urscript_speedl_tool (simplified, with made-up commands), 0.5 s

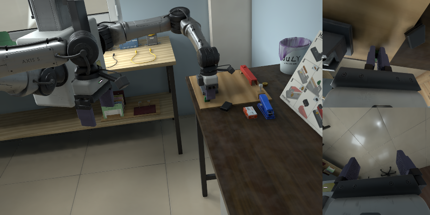R -215 395 782, 0 100 0, -33 0 -95, 94. L 133 636 1296, 0 100 0, 11 0 -99, 10. Base. Camera 669, -6 46 89, 99 12 0

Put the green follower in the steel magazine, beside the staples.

right: speedl(in_tool([0.000, 0.000, 0.000, 0.00, 0.00, 0.00]), a=5)
right: rq_move(0)
left: speedl(in_tool([0.000, 0.000, -0.018, 0.00, 0.00, 0.00]), a=5)
left: rq_move(236)
set_base([0.000, 0.000, 0.000])
